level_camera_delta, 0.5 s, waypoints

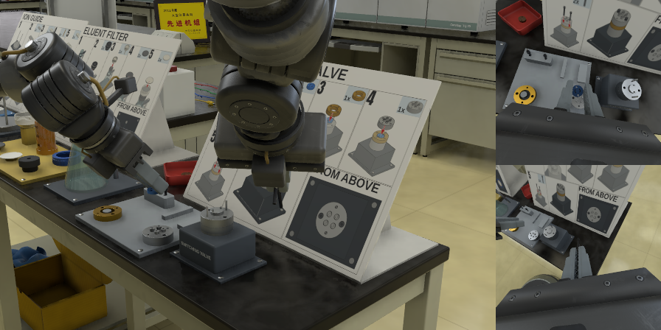R 36 245 675, 11 71 70, 99 -1 -15, 3. L -144 326 889, 50 74 44, 66 0 -75, 21. Base. Camera 423, 0 32 95, 100 0 0

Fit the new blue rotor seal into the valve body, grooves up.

R501500500500500500497 L588477437500536500489 B500500500
